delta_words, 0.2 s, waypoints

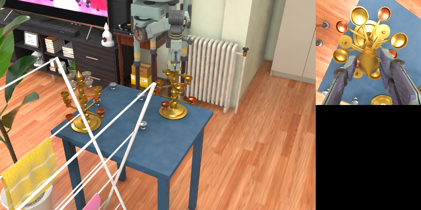R 86 754 1488, -1 100 0, 4 0 -100, 41. Base. Camera 1044, 0 56 83, 100 0 0

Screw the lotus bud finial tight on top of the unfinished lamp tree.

R left 1 ccw 17 close 40
